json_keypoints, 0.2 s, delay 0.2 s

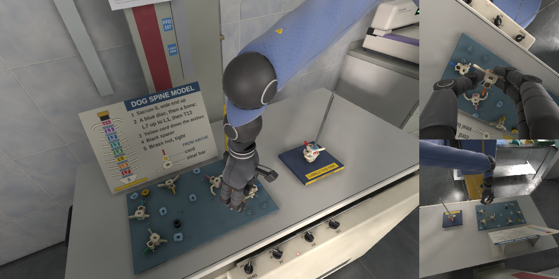R 538 -1 97, 0 0 -100, -43 90 0, 19, tips 0 -22 176, 15 18 177, -15 22 178. Base. Camera 264 183 616, 69 -27 -67, -44 -89 -9
{"arm": {"points": [537.9, -0.8, 216.5, 546.0, -18.8, 96.6, 529.4, 16.1, 96.4], "thumb": [0.0, -21.5, 175.9], "index": [15.2, 17.8, 177.1], "middle": [-15.2, 21.5, 177.9]}, "base": [0.0, 0.0, 0.000]}

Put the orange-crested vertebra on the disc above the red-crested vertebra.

{"arm": {"points": [556.0, -59.7, 278.7, 560.5, -70.5, 158.7, 550.8, -49.1, 158.7], "thumb": [0.0, -16.0, 173.9], "index": [15.2, 15.3, 176.1], "middle": [-15.2, 15.0, 175.9]}}
